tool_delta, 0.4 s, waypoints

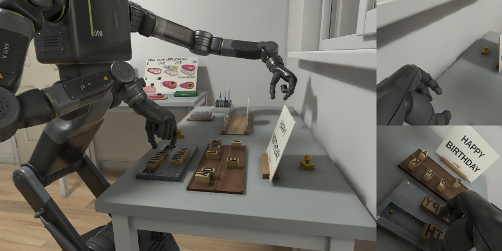R -82 243 734, 1 100 0, 97 -1 -23, 21, tips 15 22 124, 15 70 126, 7 44 64, -10 42 56, -22 41 51. L 335 160 1003, -35 86 -37, -72 0 69, 19, tips 15 -23 124, 15 -70 125, 6 -44 75, -10 -40 66, -21 -39 60. Base. Camera 292, -1 25 97, 100 4 0

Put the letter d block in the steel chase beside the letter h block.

R449572490501500500503t500499500i500502500m499499510r500496507l501498508 L500500500500500500501t500500501i500500500m499500499r500500500l501500499 B500500500
